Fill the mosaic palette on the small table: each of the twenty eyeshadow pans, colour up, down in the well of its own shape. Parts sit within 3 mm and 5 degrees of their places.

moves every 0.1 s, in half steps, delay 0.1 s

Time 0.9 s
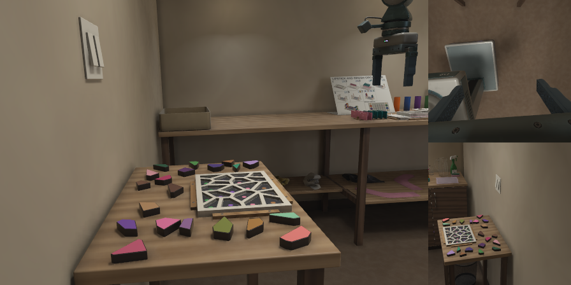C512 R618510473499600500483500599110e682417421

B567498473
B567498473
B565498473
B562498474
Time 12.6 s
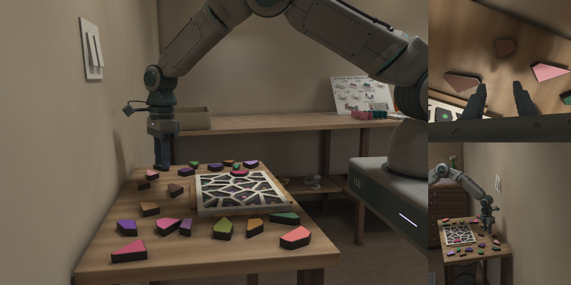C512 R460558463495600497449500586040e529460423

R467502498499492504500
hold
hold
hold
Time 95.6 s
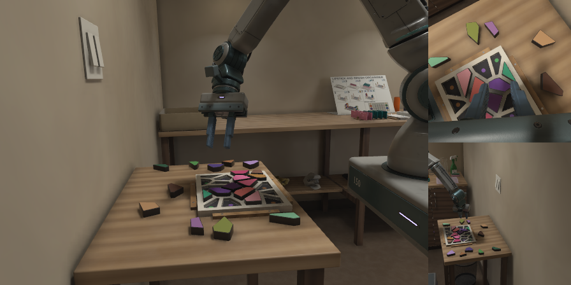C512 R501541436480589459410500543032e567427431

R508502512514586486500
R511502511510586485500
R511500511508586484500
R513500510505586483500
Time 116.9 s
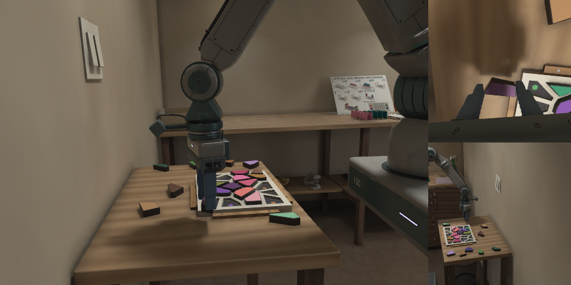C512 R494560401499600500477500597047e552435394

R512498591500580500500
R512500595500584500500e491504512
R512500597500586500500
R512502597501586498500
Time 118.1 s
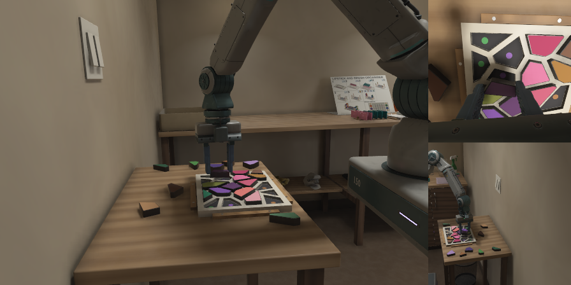C512 R502561453499600500599501516047e543441406

R500510500
hold
R500500500
hold
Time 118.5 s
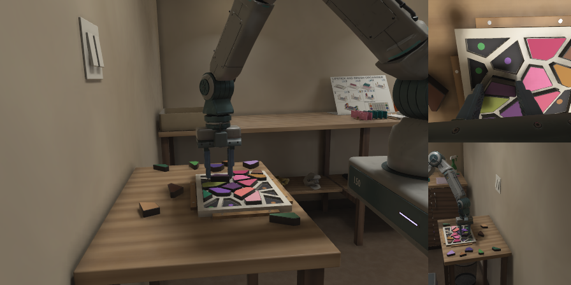C512 R502564454499600500599501514047e541443407

hold
R500502500500502500500
R502502501
R502504501
R502504501499500502500
R500504500
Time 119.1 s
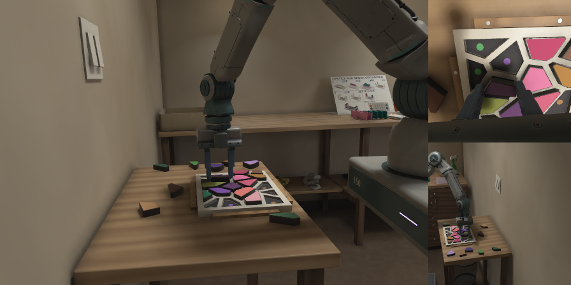C512 R502565454499600500599501513047e541443407

R500506500
R498508499
R498508499
R500508500
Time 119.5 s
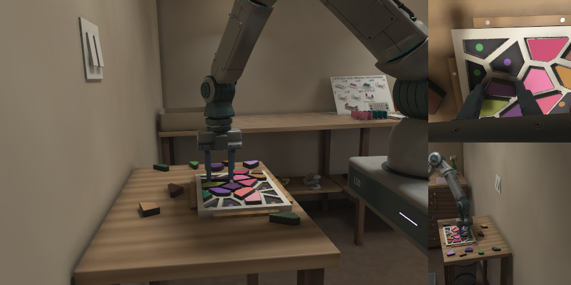C512 R502566454499600499599501513047e540444408

R500508500
R500506500
R500500500
hold
hold
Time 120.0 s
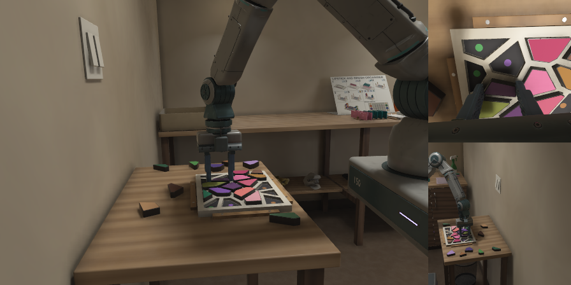C512 R502567454499600500599501513047e540444408

hold
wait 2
R500500500500500500510
hold
R500498500
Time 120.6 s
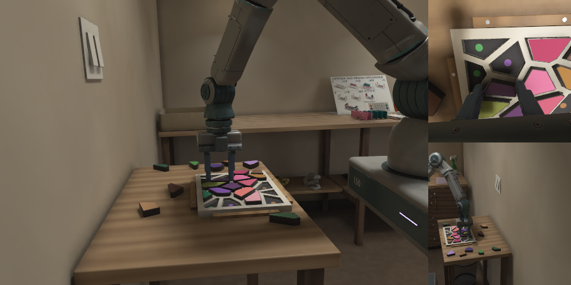C512 R501567454498600500599502513057e540444408

R504490501
R503480499
R496466494501494498493
R483462483500482500500
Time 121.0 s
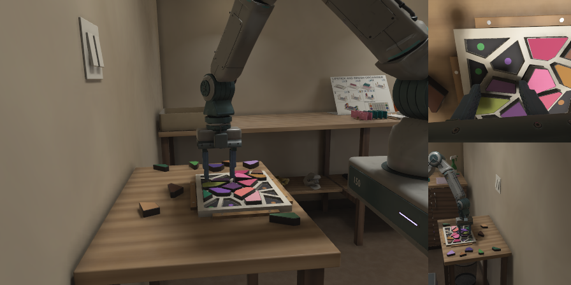C512 R502564454499600499599501514055e541443408

R463468464500464500500
R442480445500446500500
R420490424500428500500
R407498412502414501500
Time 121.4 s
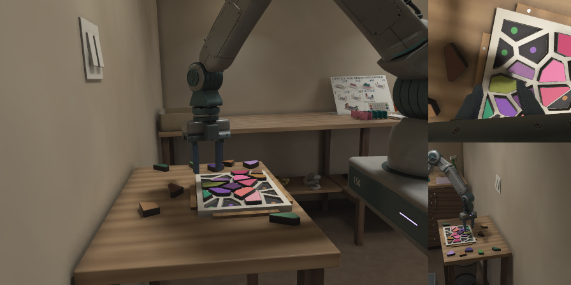C512 R492558445499600499590501544050e543441405

R403500407502408501500
R404500409500412500500
R413502419500420500500
R427506433499434502500
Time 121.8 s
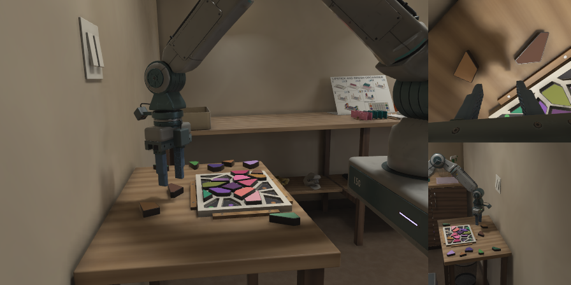C512 R471558426500600500544500590050e538447401

R450504453499454502500
R472502472499472502500
R489502489
R497500497
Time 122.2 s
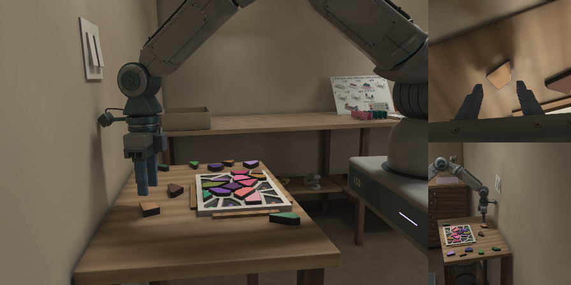C512 R462559417499600500514500599050e533452399

hold
R500500500500500500500
R500502500500500500507
R500510500
R500518500e492512493
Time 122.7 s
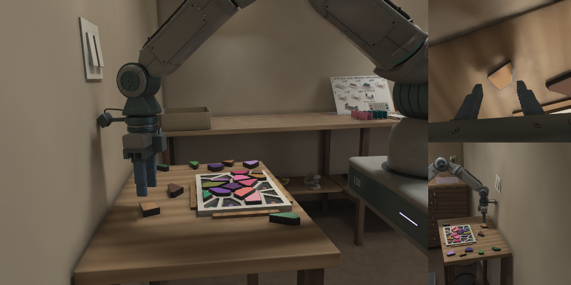C512 R461559417499600500514500599057e533453399

R500528500
R500532500
R500530500
R500526500
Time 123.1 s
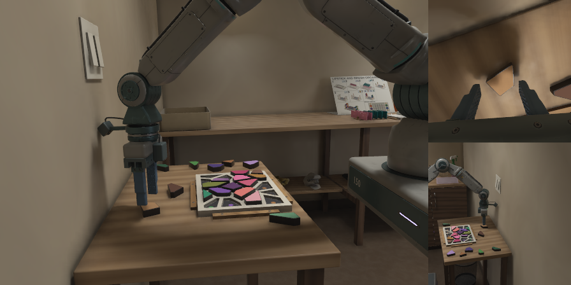C512 R461564417499600500515500599057e531456398

R500520500
R500512500
hold
hold
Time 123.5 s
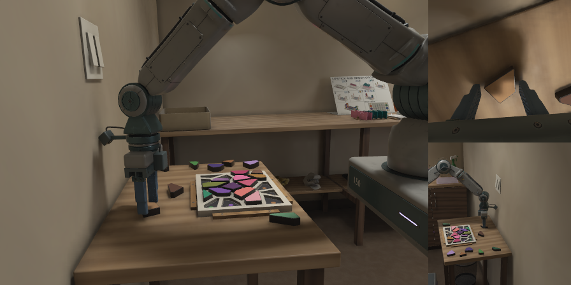C512 R461569417499600500515500599057e530458399

R500500500500500500482
hold
hold
hold
hold
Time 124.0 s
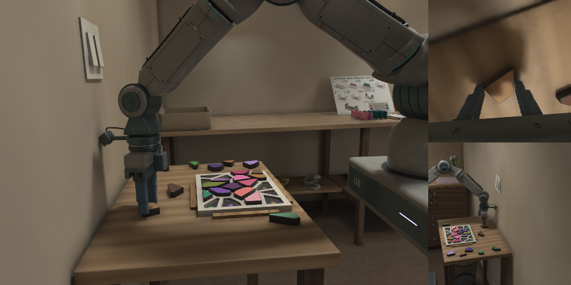C512 R461569417499600500515500599046e530458399

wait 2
R500494500500500500504
R500484500
R504470501
R508458501
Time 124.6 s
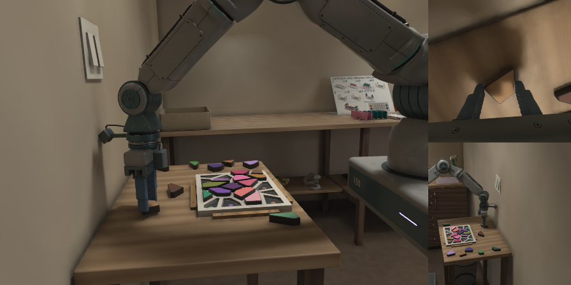C512 R461567417499600500515500599046e530457399

R527458502500504500500
R552468503501510498500
R586480506501516498500
R614492506500520500500
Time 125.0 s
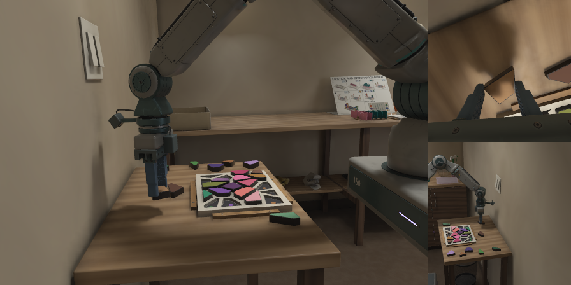C512 R472559418499600500521500598046e539446398

R633498507500522500500
R639500507501524498500
R641500508499526497500
R643500508499526497500
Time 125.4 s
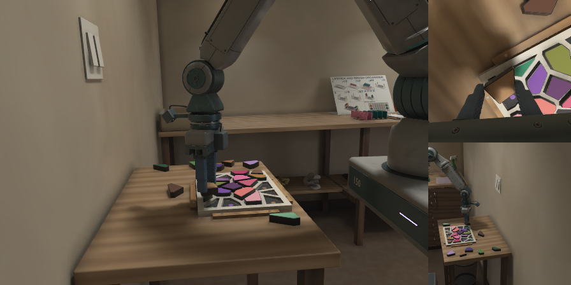C512 R502559419499600500538501592046e554433399

R632502508501522498500e567458505
R616506506501520498500e554468504
R587514504501516498500
R556522505500510500500
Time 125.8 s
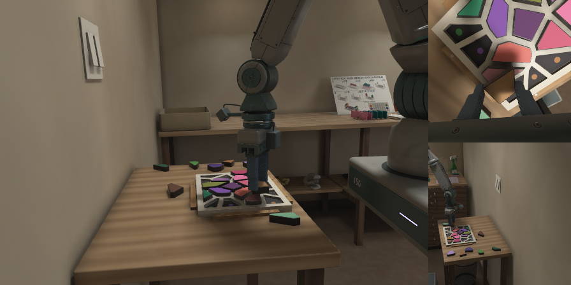C512 R525560420499600500551501586046e565427400

R527524502
R508518501
R502510501
R500504500
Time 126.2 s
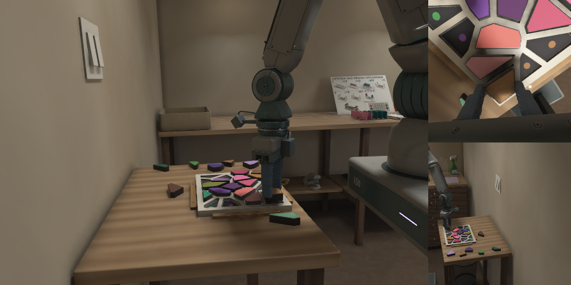C512 R530564420499600500553501585046e564427402

hold
hold
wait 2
R500502500500502500500
hold
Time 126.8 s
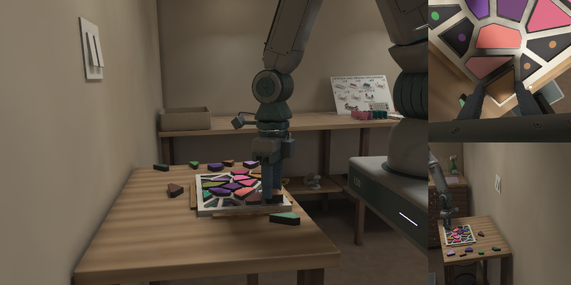C512 R530565420499600500553501585046e564427402

R502504501
R502504501
R500506500
R499508502
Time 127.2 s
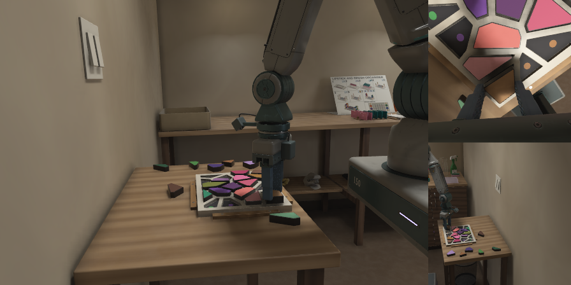C512 R530565420499600500554501584046e563427402

R499508502
R500508500
R501508498
R500506500
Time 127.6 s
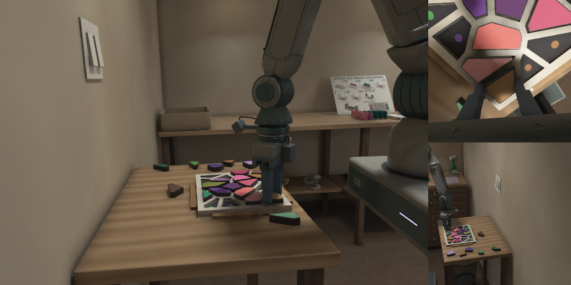C512 R530567420499600500554501584046e561428403

R500500500
hold
hold
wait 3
R500500500500500500510
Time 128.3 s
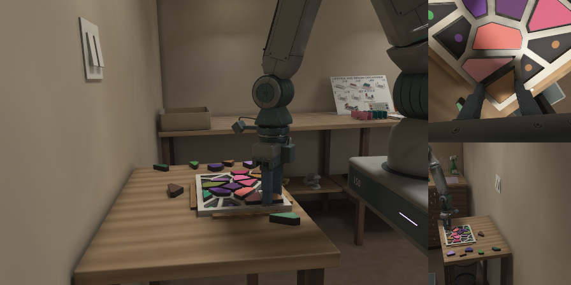C512 R530567420499600500554501584046e561428403

R500500500500500500505
R500498500
R500492500
R499482502
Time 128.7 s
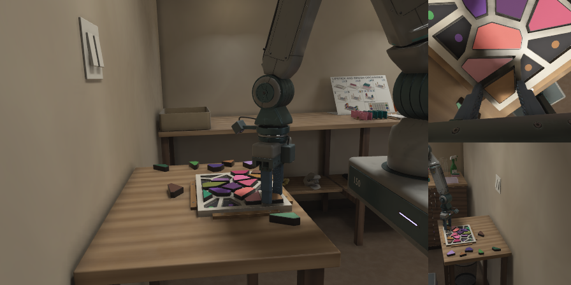C512 R530567420499600500554501584051e561428403

R495468507
R488460515
R470466533
R450476556500502500500
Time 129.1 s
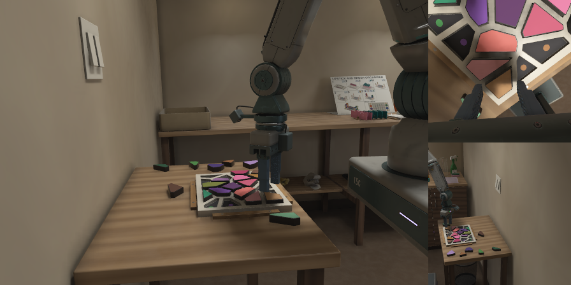C512 R528560422499600500554501584051e566425402

R430490576500504500500
R418498590500504500500
R413502597500504500500
R410500598500504500500
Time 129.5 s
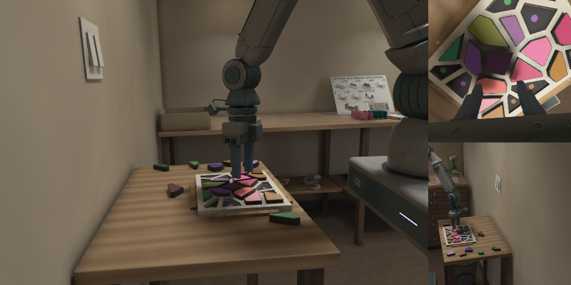C512 R513558439499600500556501583051e559429407

R410500598500504500500
R410500598500504500500
R410502598
R412502599499504502500
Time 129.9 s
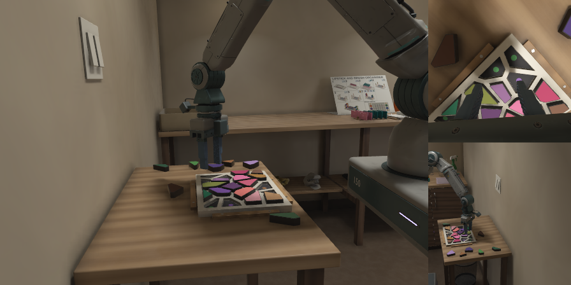C512 R494558461500600499558501581051e545440416

R412502599
R410500598502504501500e445580554
R411500596502504501500e450588558
R412502594501504503500e454598568
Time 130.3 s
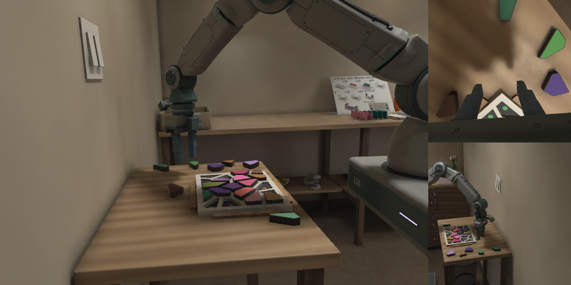C512 R475558482500600500560500580051e533455428

R420504589499504502500
R432504576
R451504554501502503500
R471504531501502503500
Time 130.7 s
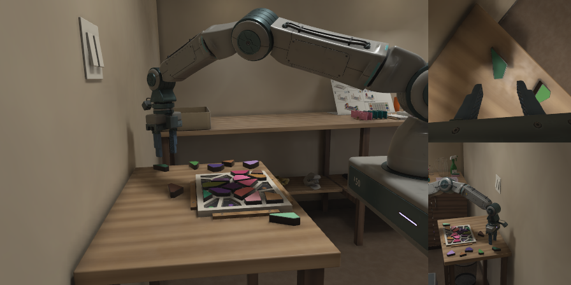C512 R459558500500600499562500578051e525477444

R485502511
R494500504
hold
hold
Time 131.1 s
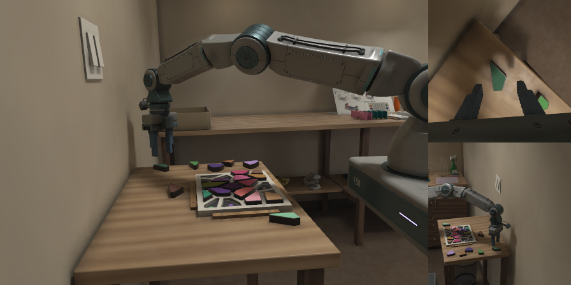C512 R457559503499600500563501578051e524485449

R500508500500500500486
R498518499
R498528499
R498532499
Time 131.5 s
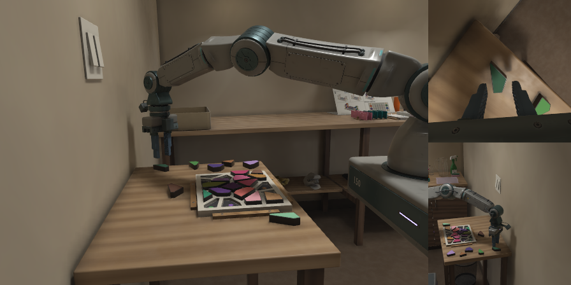C512 R456561503499600500563501578037e524486449

R500530500
R499526502
R500520500
R500514500
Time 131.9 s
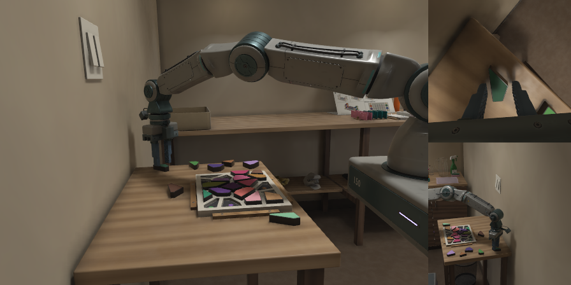C512 R456568503499600500563501578037e523489450

R500506500
hold
hold
hold
R500500500500500500482
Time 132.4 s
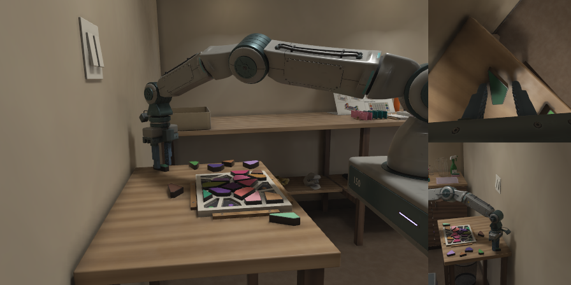C512 R456569503499600500563501578037e523490450

hold
hold
hold
R500496500
R500486500
